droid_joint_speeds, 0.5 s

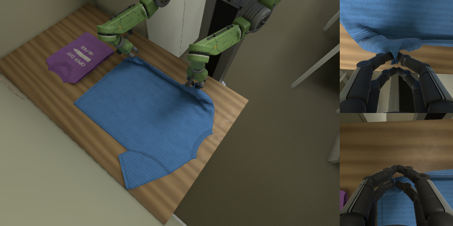R joints 9 -1 52 33 115 146 18, 404 -278 797, -48 -3 -88, -6 100 0, 0, tips 18 -3 147, 18 6 148, -18 4 145, -18 -12 145. L joints -9 -43 82 56 55 -137 157, 351 141 848, -22 -2 -98, 10 -99 0, 0, tips 18 4 147, 18 -11 146, -18 -5 148, -18 5 147. Torso joints 747. Base. Camera 823 369 1576, -32 -27 -91, -67 75 1

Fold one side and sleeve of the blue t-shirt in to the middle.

[-0.03, 0.37, -0.22, -0.27, -0.05, 0.04, 0.00, 1.00, 0.000, 0.000, 0.000, 0.000, 0.000, 0.000, 0.000, 0.000, 0.000, 0.000, 0.000, 0.000, 0.04, 0.32, 0.04, -0.34, 0.10, -0.15, 0.00, 1.00, 0.000, 0.000, 0.000, 0.000, 0.000, 0.000, 0.000, 0.000, 0.000, 0.000, 0.000, 0.000, 0.000, 0.000, 0.000, 0.000]
